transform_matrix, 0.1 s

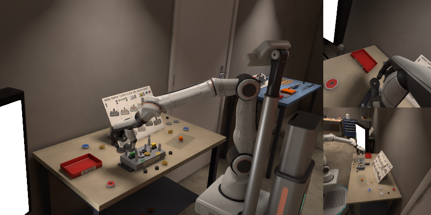R 551 299 111, 6 2 -100, 98 16 6, 16, tips 24 39 155, 25 91 157, 9 63 94, -14 59 84, -30 58 76. Base. Camera -326 1218 794, 55 -77 -34, -80 -60 6
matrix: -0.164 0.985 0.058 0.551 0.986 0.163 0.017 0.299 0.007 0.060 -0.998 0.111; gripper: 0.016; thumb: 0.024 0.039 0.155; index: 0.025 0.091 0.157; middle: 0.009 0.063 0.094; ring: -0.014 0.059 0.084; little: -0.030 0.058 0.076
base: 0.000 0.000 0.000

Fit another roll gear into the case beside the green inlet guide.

matrix: -0.274 0.960 0.055 0.555 0.962 0.273 0.021 0.257 0.006 0.059 -0.998 0.113; gripper: 0.001; thumb: 0.025 0.052 0.151; index: 0.027 0.079 0.152; middle: 0.009 0.063 0.093; ring: -0.014 0.060 0.083
